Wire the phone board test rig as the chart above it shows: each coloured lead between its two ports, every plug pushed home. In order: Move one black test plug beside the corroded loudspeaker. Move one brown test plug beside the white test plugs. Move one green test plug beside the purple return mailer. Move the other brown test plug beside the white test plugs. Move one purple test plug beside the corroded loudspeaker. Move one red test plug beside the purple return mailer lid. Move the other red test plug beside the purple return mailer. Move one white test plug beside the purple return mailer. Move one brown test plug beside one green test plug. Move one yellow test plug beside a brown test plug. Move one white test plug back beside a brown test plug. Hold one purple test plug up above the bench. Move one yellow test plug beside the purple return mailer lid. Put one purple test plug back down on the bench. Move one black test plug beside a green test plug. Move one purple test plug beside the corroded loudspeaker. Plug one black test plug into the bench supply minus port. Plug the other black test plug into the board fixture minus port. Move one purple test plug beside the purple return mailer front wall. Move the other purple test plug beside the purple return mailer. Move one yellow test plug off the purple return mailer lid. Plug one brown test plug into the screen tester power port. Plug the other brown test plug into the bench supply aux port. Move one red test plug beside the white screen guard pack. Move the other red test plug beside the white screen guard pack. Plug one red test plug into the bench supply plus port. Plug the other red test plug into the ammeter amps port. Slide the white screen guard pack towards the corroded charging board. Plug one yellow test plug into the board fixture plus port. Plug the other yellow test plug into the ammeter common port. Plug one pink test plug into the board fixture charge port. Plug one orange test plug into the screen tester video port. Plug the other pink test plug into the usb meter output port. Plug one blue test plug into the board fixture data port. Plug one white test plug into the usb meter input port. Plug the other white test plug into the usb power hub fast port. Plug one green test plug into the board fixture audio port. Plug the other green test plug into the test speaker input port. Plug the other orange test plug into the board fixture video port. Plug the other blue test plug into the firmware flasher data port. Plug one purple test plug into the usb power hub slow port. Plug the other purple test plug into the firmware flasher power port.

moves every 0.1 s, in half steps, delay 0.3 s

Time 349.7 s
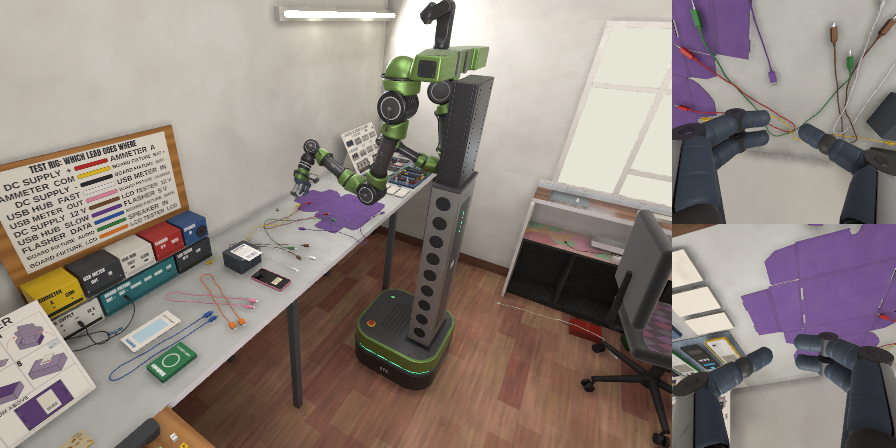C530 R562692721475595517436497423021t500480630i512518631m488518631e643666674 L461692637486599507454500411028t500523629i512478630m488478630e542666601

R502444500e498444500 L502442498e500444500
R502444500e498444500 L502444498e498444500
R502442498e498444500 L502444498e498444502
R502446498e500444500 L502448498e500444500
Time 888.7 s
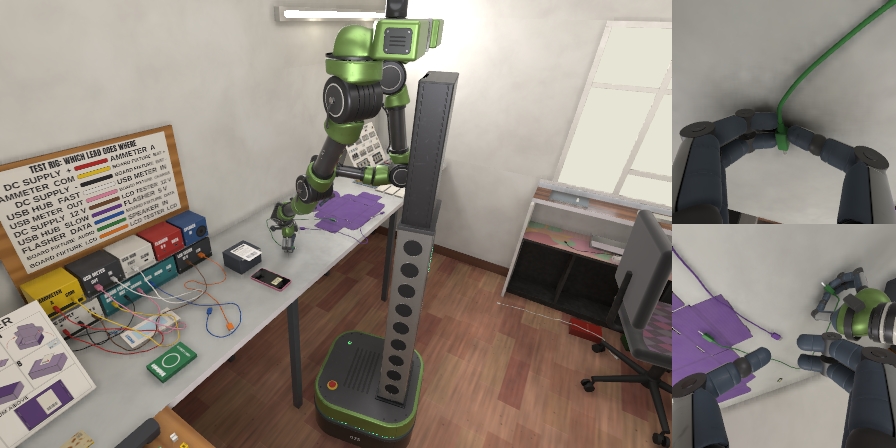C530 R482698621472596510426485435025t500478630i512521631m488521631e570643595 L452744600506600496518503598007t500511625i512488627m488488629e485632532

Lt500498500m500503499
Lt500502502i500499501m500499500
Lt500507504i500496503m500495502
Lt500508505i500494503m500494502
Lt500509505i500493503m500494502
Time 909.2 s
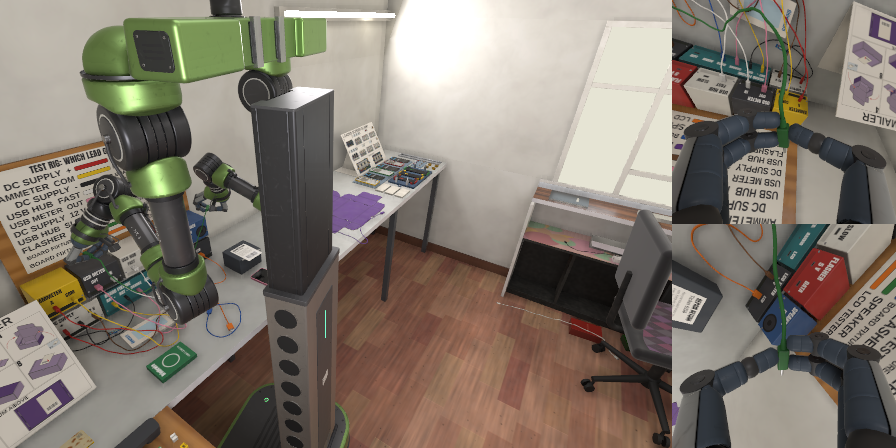C530 R380667553443577530418450472005t500487627i512510631m488509631e476642507 L333654455457588523461505408006t500512627i512489629m488489630e420645408

hold
hold
hold
hold
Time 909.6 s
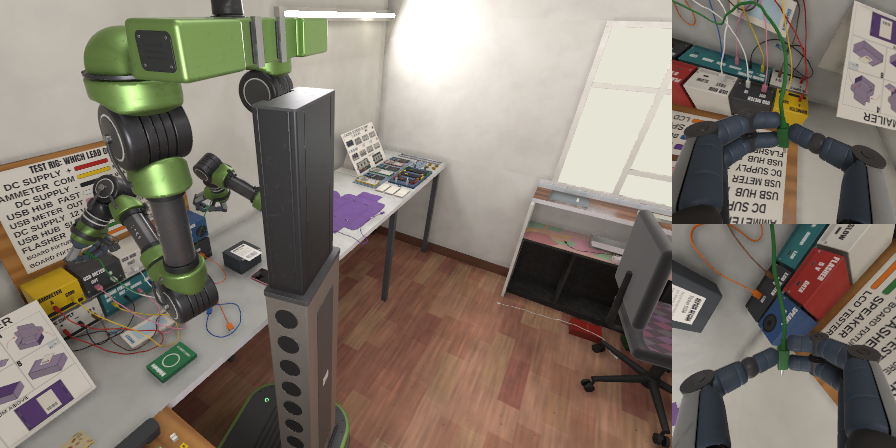C530 R380668554443577530418450472005t500487627i512510631m488509631e475643508 L332654455458588522461505408006t500512627i512489629m488489630e419645409

hold
R496510501499492494500
R494524503498480488500
R489544505497464477500
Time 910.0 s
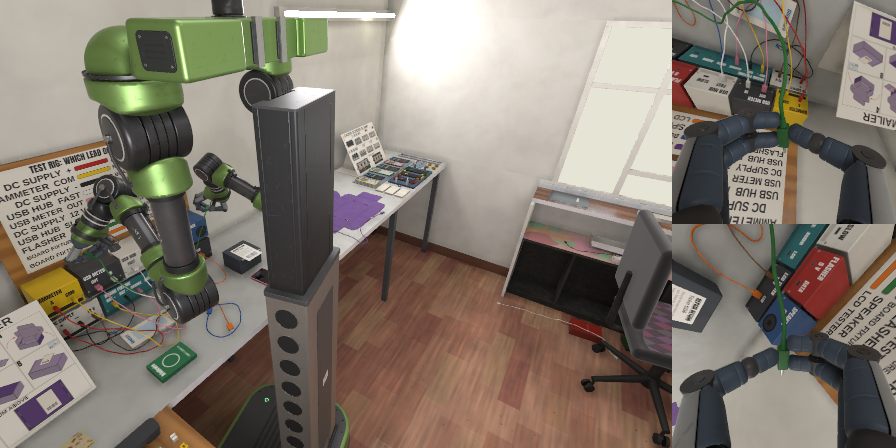C530 R380668554443577530418450472005t500487627i512510631m488509631e475642508 L332654455457588523461505408006t500512627i512489629m488489630e420645408

R485562506496450467500
R481580508497438457500
R477592507500428450500t500505497i500495497m500496497
R475600507505424444500t500506497m500495497
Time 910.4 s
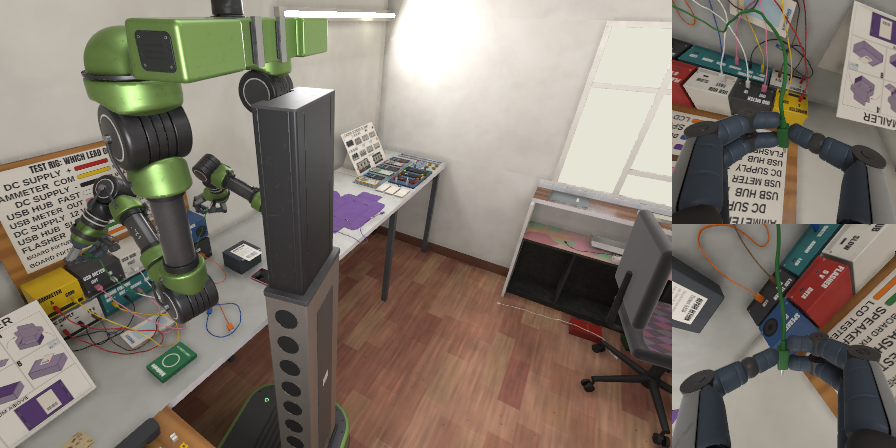C530 R379671554445580524418454465005t500487627i512510631m488509631e473643508 L332654455457588523461505408006t500512627i512489629m488489630e419645408

R473602507509424443500i500494496m500494497
R471598508513432447500t500507496
R466594510514440455500i500494497
R461580517512458469500t500506497m500494496 L502498498
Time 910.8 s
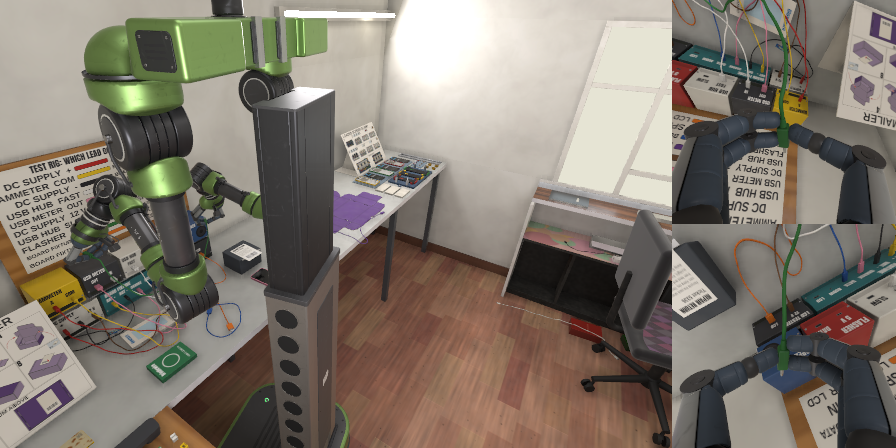C530 R376683555459591508425471440005t500487627i512510630m488509631e463645511 L332654455457588523461505408006t500512627i512489629m488489630e420645408

R457566523509474481500
R456550527
R462538525
R476524517
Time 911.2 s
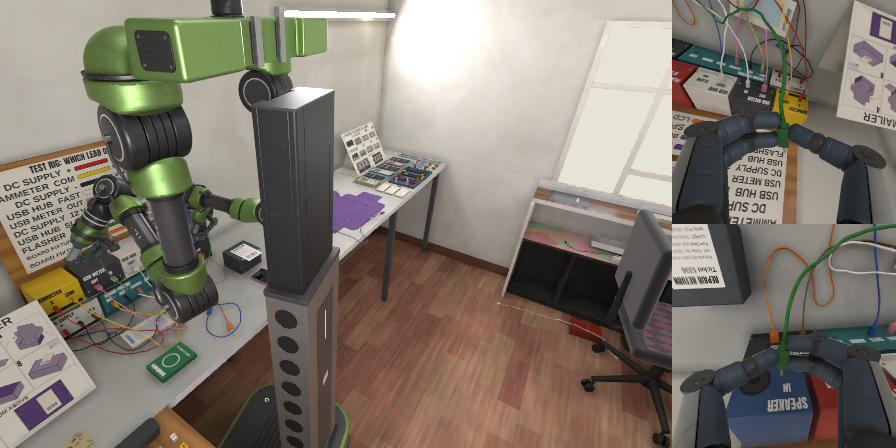C530 R370702557487599503451496413005t500488627i512510630m488509631e452645515 L332654455457588522461505408006t500512627i512489629m488489630e420645408

R489512509
Rt500503499i500496498m500496498
hold
hold
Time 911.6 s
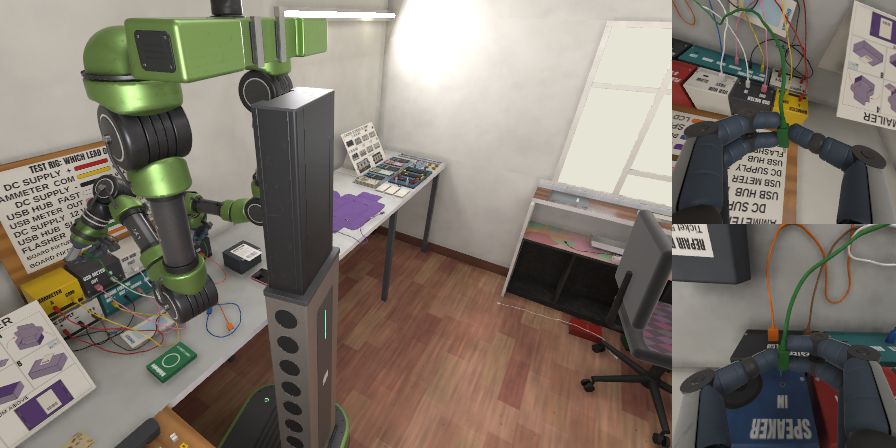C530 R364709561491600505455500411005t500487627i512510630m488509630e443645518 L332654455457588522461505408006t500512627i512489629m488489630e420645408

hold
hold
hold
hold
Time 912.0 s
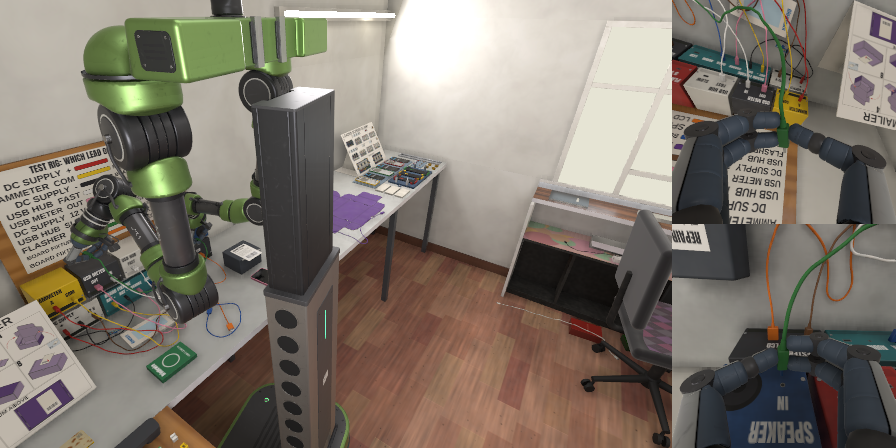C530 R363710561491599505455500411005t500487628i512510630m488509631e443645518 L332654455457588523461505408006t500512627i512489629m488489630e420645408

R500498498
hold
hold
hold
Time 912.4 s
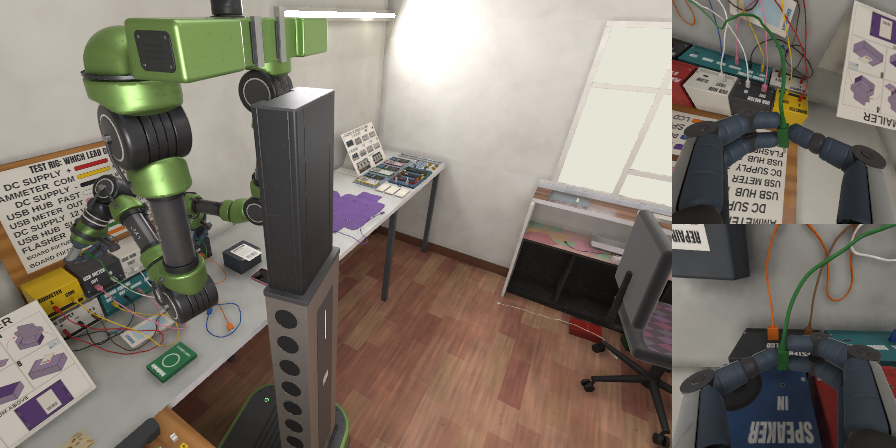C530 R363710561491599505455500411005t500487628i512510630m488509631e443645518 L332654455457588523461505408006t500512627i512489629m488489630e420645408

hold
hold
hold
R500496502
